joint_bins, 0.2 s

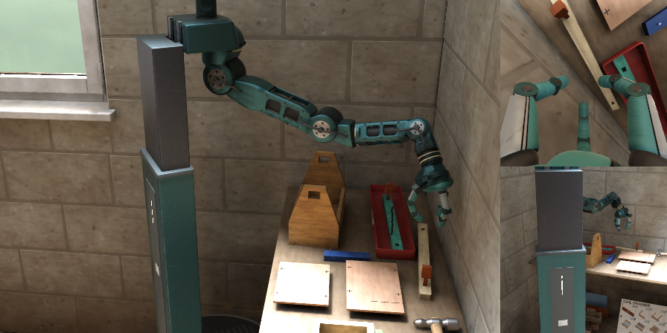R joints 46 64 37 -31 -70 -126, 499 -502 160, 8 -6 -100, 11 99 -5, 54, tips 0 -35 152, 30 18 152, -30 18 153. Torso joints 658. Base. Camera -508 -1660 921, 34 86 -38, 93 -38 -1

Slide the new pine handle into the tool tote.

128 128 128 128 128 128 93 128 128 128 128 128 128 128 128 128 114 128 128 128
